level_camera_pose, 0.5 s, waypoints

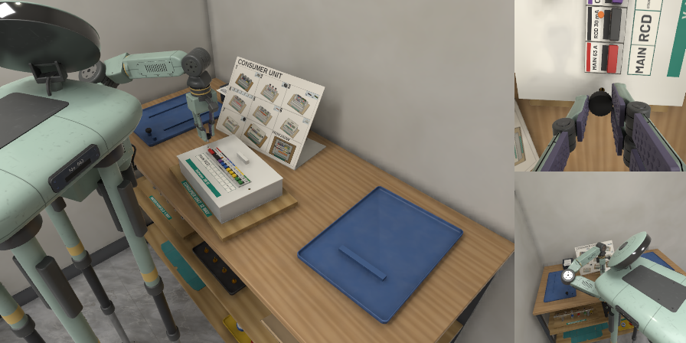R -195 677 1054, 0 100 0, -81 0 -58, 23. Base. Camera 829, -2 63 78, 100 4 0
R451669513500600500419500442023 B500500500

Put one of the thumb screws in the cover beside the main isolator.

R451671513500600500419500442014
